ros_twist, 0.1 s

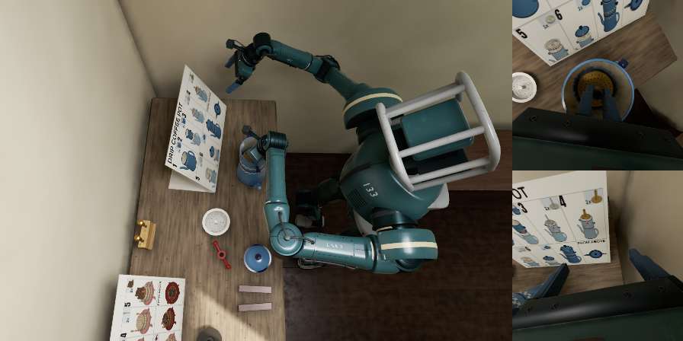R 510 -471 247, 57 2 -82, 3 -100 0, 110. L 418 -171 207, 25 -27 -93, -74 -67 0, 17. Base. Camera 487 318 1250, -7 -37 -93, -100 3 6

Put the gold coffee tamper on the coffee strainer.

right_twist: {linear: {x: 0.000, y: 0.000, z: 0.000}, angular: {x: 0.00, y: 0.00, z: 0.00}}
right_gripper: {position: 0.110}
left_twist: {linear: {x: -0.001, y: 0.000, z: -0.054}, angular: {x: 0.00, y: 0.00, z: 0.00}}
left_gripper: {position: 0.000}
cmd_vel: {linear: {x: 0.000, y: 0.000}, angular: {z: 0.00}}
